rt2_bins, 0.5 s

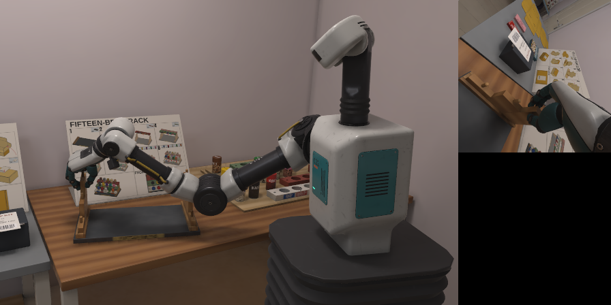R 661 -420 128, 6 -44 -90, 100 5 5, 9, tips 15 34 124, 24 58 125, 6 58 125, -10 43 56, -22 42 51. Base. Camera 522 886 612, -22 -93 -28, -97 22 4

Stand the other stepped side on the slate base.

0 128 124 123 135 128 129 255 128 128 128 128 128 128 128 128 128 128 128 128 128 128 128 128 128 128
